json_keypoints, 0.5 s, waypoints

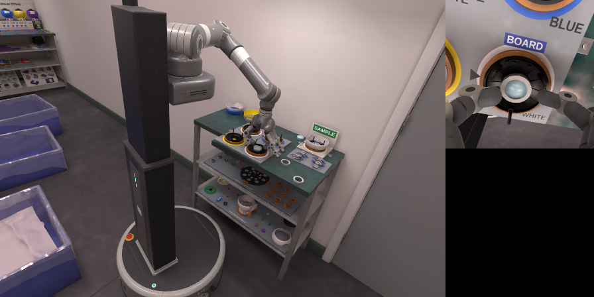R 429 -120 43, 0 0 -100, 36 -93 0, 45, tips 0 -35 158, 30 117 163, 0 33 160, -30 113 166. Base. Camera -406 -824 674, 55 65 -53, 79 -60 9
{"arm": {"points": [429.3, -119.9, 162.7, 417.6, -89.8, 42.6, 441.0, -150.6, 42.8], "thumb": [0.0, -35.5, 157.9], "index": [30.3, 117.4, 163.4], "middle": [0.0, 33.0, 160.3], "ring": [-30.3, 113.3, 166.3]}, "base": [0.0, 0.0, 0.000]}

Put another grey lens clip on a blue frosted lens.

{"arm": {"points": [467.7, -207.0, 180.4, 457.9, -175.0, 60.3, 477.6, -239.7, 60.5], "thumb": [0.0, -36.7, 157.9], "index": [30.3, 124.7, 156.7], "middle": [0.0, 33.7, 160.2], "ring": [-30.3, 123.7, 157.7]}, "base": [0.1, 0.0, 0.000]}
